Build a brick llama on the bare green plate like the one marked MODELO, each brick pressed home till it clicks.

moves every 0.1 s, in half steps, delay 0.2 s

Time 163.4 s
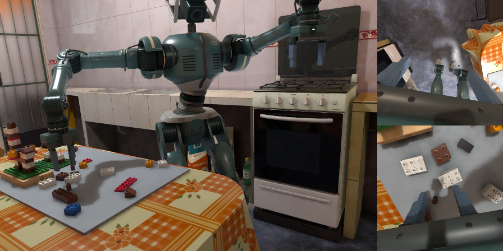C514 R390588471501600500558500582049e380498537 L600515494501600500407501462110e622471565

R530516408500504500500
R525524428
R516528453498502501500
R506518478
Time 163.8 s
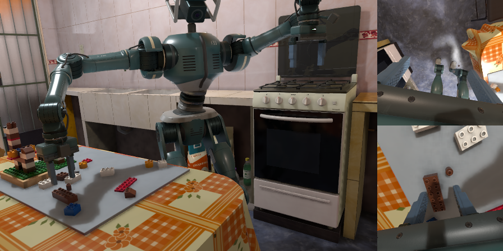C514 R397592452501600501560499580049e388503518 L600515494501600500407501462110e622471565

hold
R500500500
hold
R500502500
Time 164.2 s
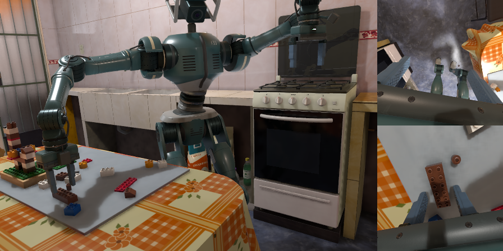C514 R398594450500600500560500580049e390504515 L600515494500600500407501462110e622471565

R498516501
R496530501
R496534501
R500528500
R500518500
